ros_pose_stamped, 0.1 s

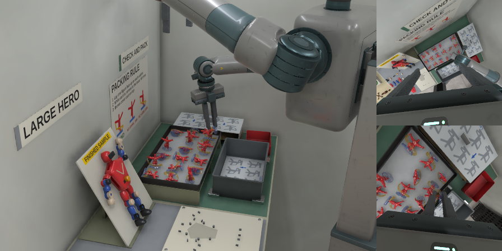R 569 -255 158, -9 -14 -99, -55 -82 17, 19. L 629 -91 585, 0 0 -100, 0 -100 0, 128. Base. Camera -278 1175 907, 51 -75 -41, -82 -57 2
right_pose: {position: {x: 0.5693, y: -0.2546, z: 0.1583}, orientation: {x: 0.953, y: -0.290, z: -0.025, w: 0.081}}
right_gripper: {position: 0.0190}
left_pose: {position: {x: 0.6290, y: -0.0914, z: 0.5854}, orientation: {x: -1.000, y: -0.001, z: 0.001, w: 0.000}}
left_gripper: {position: 0.1280}
base: {forward: 0.0000, left: 0.0000, turn_left: 0.000}

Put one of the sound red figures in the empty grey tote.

right_pose: {position: {x: 0.4921, y: -0.2844, z: 0.1410}, orientation: {x: 0.861, y: -0.496, z: -0.060, w: 0.094}}
right_gripper: {position: 0.0138}
left_pose: {position: {x: 0.6289, y: -0.0916, z: 0.5854}, orientation: {x: -1.000, y: -0.001, z: 0.001, w: 0.001}}
